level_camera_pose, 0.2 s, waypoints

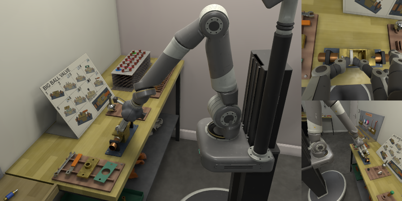R -174 839 1149, -45 86 24, 33 -9 94, 2, tips 0 -15 175, 30 104 173, 0 11 178, -30 104 173. Base. Camera 932, -2 52 85, 100 4 0
R457710537455586524533491594002t500500500i500500500m500500500r500500500 B500500500

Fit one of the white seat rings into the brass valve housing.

R457709537455586524533491594006t500497500m500502500
